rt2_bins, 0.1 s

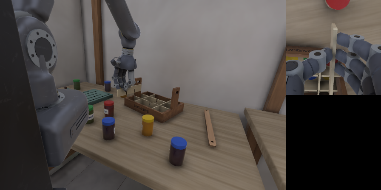R 519 -180 145, 4 8 -100, 68 73 9, 0, tips 0 -12 175, 30 11 178, 0 11 178, -30 11 178. Base. Camera -227 -222 364, 94 -8 -33, -7 -100 5

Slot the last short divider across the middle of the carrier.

0 129 110 129 128 129 125 255 128 128 128 128 128 128 128 128 128 128 128 128 128 128 128
